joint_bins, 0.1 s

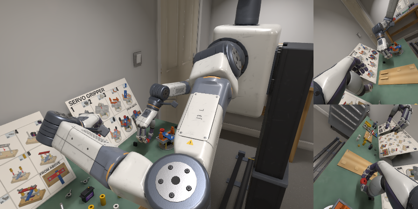R joints 44 18 -76 107 47 -61 0, 382 106 86, 1 1 -100, 18 98 1, 15, tips 15 32 124, 25 62 125, 6 62 125, -10 43 56, -22 42 51. L joints -25 64 25 108 122 -66 -69, 409 360 221, 18 -36 -92, -40 82 -40, 40, tips 15 -19 124, 21 -74 125, 4 -74 125, -12 -75 122, -28 -77 109. Torso joints 826. Base. Camera -71 757 596, 48 -78 -39, -86 -52 -1

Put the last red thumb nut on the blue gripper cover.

129 138 130 143 134 124 127 1 128 128 128 128 128 128 128 128 128 128 128 128 128 128 128 128 128 128 128 128 128 128 106 128 128 128 128 128 128 128 128 128 128 128 128 128 128 128 128 128 128 128
